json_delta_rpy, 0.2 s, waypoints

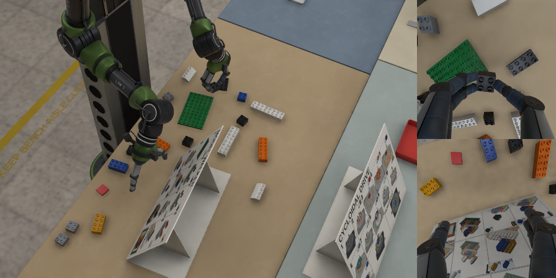R 311 -326 160, 0 0 -100, -1 100 0, 126, tips 0 -75 146, 12 74 147, -12 74 147. L 233 153 72, -4 -13 -99, 32 94 -13, 25, tips 0 20 144, 12 -22 146, -12 -22 146. Base. Camera 941 -926 1536, -32 48 -82, 81 58 2

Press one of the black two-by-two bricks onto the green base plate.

{"right": {"position": {"x": 0.2, "y": 0.1, "z": 0.0}, "index": {"index_x": 0.0, "index_y": -0.1, "index_z": 0.0}, "middle": {"middle_x": 0.0, "middle_y": -0.1, "middle_z": 0.0}}, "left": {"position": {"x": -0.4, "y": -23.3, "z": 1.7}, "rotation": {"roll": 1.9, "pitch": -1.8, "yaw": -28.0}, "grip": 0.08, "thumb": {"thumb_x": 0.0, "thumb_y": -28.7, "thumb_z": -14.5}, "index": {"index_x": 0.0, "index_y": 26.9, "index_z": -11.0}, "middle": {"middle_x": 0.0, "middle_y": 26.9, "middle_z": -11.0}}, "base": {"forward": -0.2, "left": -0.1, "turn_left": 0.0}}
